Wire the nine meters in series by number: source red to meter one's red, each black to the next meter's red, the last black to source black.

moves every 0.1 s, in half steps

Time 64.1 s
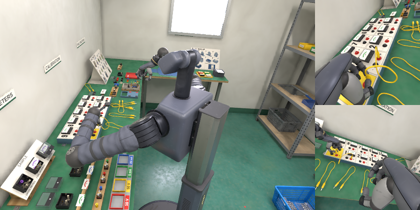C529 R485629564495598480403500524014t517527606i517567607m506544574r490540566l479539560e574629581 L414696525523592531573504432001t517465606i519444609m507455563r490457556l478458551e424661413

L463516498
L480520497
L493522498
L500520500
L503516501
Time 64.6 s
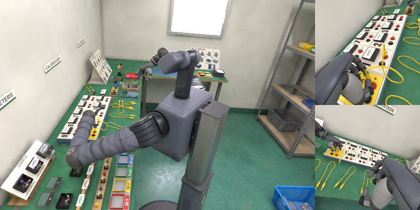C529 R485629564495598480403500524014t517527606i517567607m506544574r490540566l479539560e574629581 L409701525523592531573505432001t517465606i519444609m507455563r490457556l478458551e424661412

hold
L500502500
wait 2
L500500500
L500504500
L499508498
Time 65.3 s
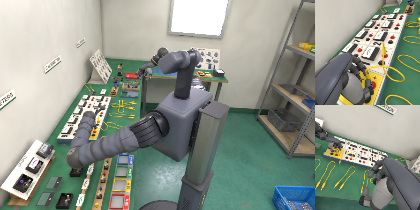C529 R485629564495598480403500524014t517527606i517567607m506544574r490540566l479539560e574629581 L409702525523592531573505432001t517465606i519444609m507455563r490457556l478458551e425662413

L501508497
L499506498
L500506500
L500508500
L502508499
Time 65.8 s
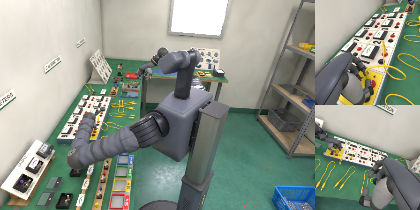C529 R485629564495598480403500524014t517527606i517567607m506544574r490540566l479539560e574629581 L409704525523592531573505432001t517465606i519444609m507455563r490457556l478458551e425663412

L500506500
L500506500
L500508500
L500510500
hold
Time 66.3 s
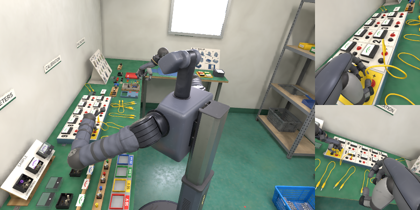C529 R485629564495598480403500524014t517527606i517567607m506544574r490540566l479539560e574629581 L409706525523592531573505432001t517465606i519444608m507455563r490457556l478458551e426663413

L499508498
L499508498
L500508500
L500510500
hold
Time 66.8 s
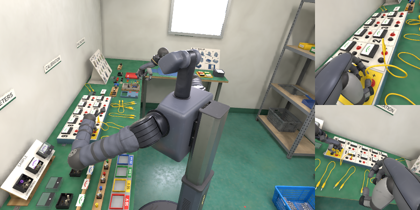C529 R485629564495598480403500524014t517527606i517567607m506544574r490540566l479539560e574629581 L409706525523592531573505432001t518465606i519443608m507455563r490457556l478458551e426664413

hold
Lt503480487
hold
hold
L502512499499500498500
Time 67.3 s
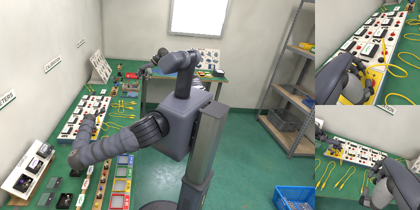C529 R485629564495598480403500524014t517527606i517567607m506544574r490540566l479539560e574629581 L409706525523592532573505432001t518465606i519444608m507455563r490457556l478458551e426664413

L502516499
L501518497
L502518499
L502516499
L502516499
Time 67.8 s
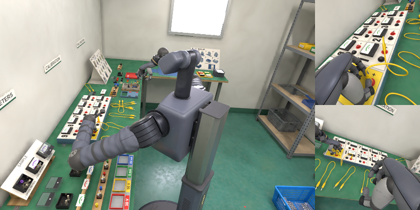C529 R485629564495598480403500524014t517527606i517567607m506544574r490540566l479539560e574629581 L409708525523592532573505432001t519465606i519444608m507455563r490457556l478458551e426664413

L502520499
hold
L502522499
L502524499
hold
Lt502478487i505520486
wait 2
L500504500
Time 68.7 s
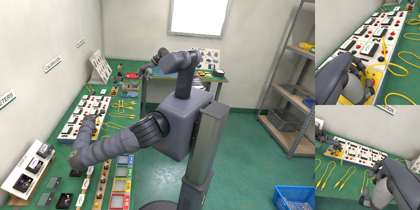C529 R485629564495598480403500524014t517527606i517567607m506544574r490540566l479539560e574629581 L409708525523592532573506432001t519465606i519444607m507455563r490457556l478458551e426665413

L502504499t501483490i503516490
L502504499t500494497i501506497
Lt500501500i500499500
Lt500503500i499498500
L502502499t500504500i499497500
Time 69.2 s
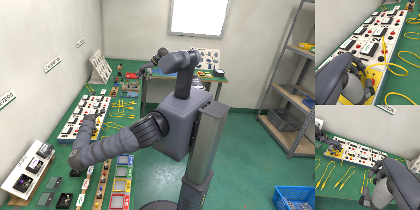C529 R485629564495598480403500525014t517527606i517567607m506544574r490540566l479539560e574629581 L409708525524592531573504432002t519466606i518443608m507455563r490457556l478458551e426665413

Lt500505500i499496500
Lt499504500i499492499m500501505r500502503l500502504
Li499494500m500500506r500501503l500501503
Lm500500506r500502506l501502506
Lm499500506l501501504
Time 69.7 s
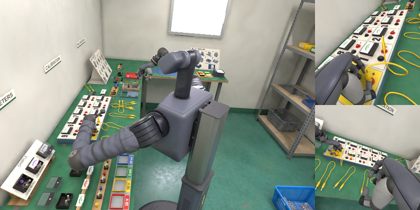C529 R485629564495598480403500524014t517527606i517567607m506544574r490540566l479539560e574629581 L409708525524592531573504432012t518472606i517435608m507455569r490458560l478460554e426665413

Lr500500502l500500503
L500498500m500501504r500500502l500500502
L500496500r500500502
L493492494l501501502
L489486487m500500501r500500502l501500501
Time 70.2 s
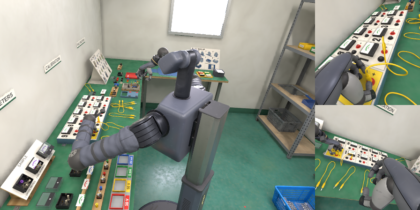C529 R485629564495598480403500524014t517527606i517567607m506544574r490540566l479539560e574629581 L409707525524592531573504432011t518472606i517434608m507457574r490459564l478461558e426664412

L481472479l501500501
L477454475
L478430476r500501501
L482414481
L487404484
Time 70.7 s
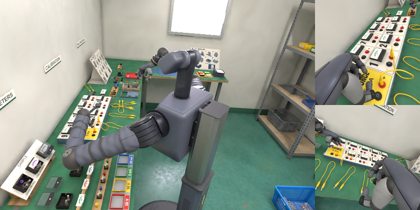C529 R485629564495598480403500524014t517527606i517567607m506544574r490540566l479539560e574629581 L404695519524592531573505432011t518472606i517434608m507457574r490459566l479461559e422658407

L491402482498502501500e477452492
L496402478496506501500e478448487
L500400474495508504500
L503402471493510505500
L507402469493512505500
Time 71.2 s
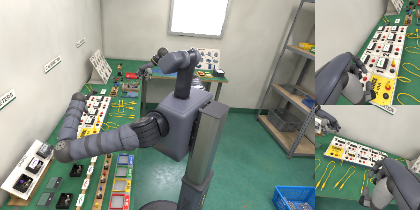C529 R485629564495598480403500524014t517527606i517567607m506544574r490540566l479539560e574629581 L403667513522594527569504428011t518472606i517434608m507457574r490460566l479461559e417645404

L508408465493512505500
L509414458493512505500
L510428442493510503500
L513438430494510502500
L517450418495510504500
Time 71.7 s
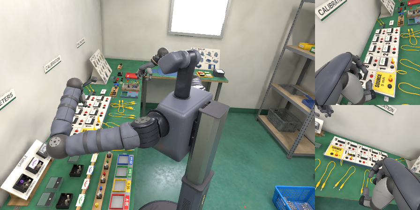C529 R485629564495598480403500524014t517527606i517567607m506544574r490540566l479539560e574629581 L405646499521596520562503421011t518472606i517434608m507457574r490460566l479461559e415635397

L519456411495510504500
L518458409494510502500e514470428
L518458409494508502500
L517460414494508502500
L516464421494508502500
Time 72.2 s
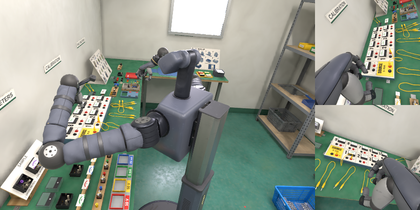C529 R485629564495598480403500524014t517527606i517567607m506544574r490540566l479539560e574629581 L410634475519597514555501417011t518472606i517434608m507457574r490460566l479461559e420628378

L513472439496506501500
L508482460496504501500
L503492481
hold
hold
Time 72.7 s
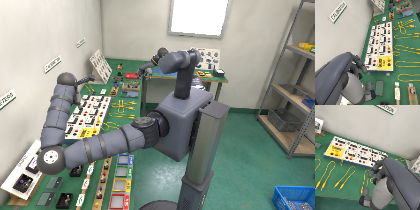C529 R485629564495598480403500525014t517527606i517567607m506544574r490540566l479539560e574629581 L412630465518598511552500415011t518472606i517434608m507457574r490460566l479461559e423625371

hold
hold
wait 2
L499500498
hold
hold
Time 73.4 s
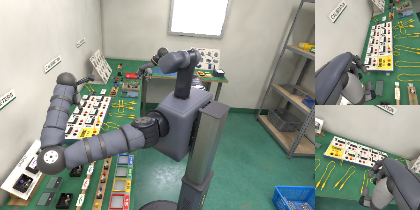C529 R485629564495598480403500524014t517527606i517567607m506544574r490540566l479539560e574629581 L412630465518598511552500415011t518472606i517434608m507457574r490460566l479461559e423625371

hold
B500500498
B500500491
B500500480
R503500501 L501500504 B500500468
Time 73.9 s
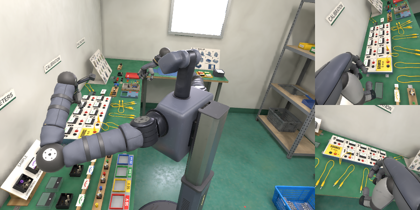C529 R488629565495598480404500527014t517527606i517567607m506544574r490540566l479539560e578629581 L412630468518598511550500414011t518472606i517434608m507457574r490460566l479461559e421625374

B500500459
R503500503 B500500450
B500500442
B500500435
R502500499 L503500501 B500500429
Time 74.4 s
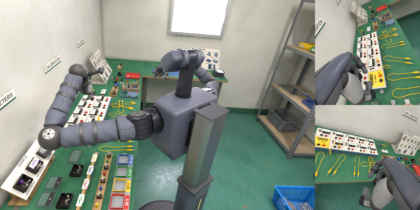C529 R516629575491598482412500547014t517527606i517567607m506544574r490540566l479539560e603629571 L421630497520598506530500405011t518472606i517434608m507457574r490460566l479461559e409625399

B500500425
R503500501 B500500421
B500500419
R502500499500502500500 B500500418
B500500419
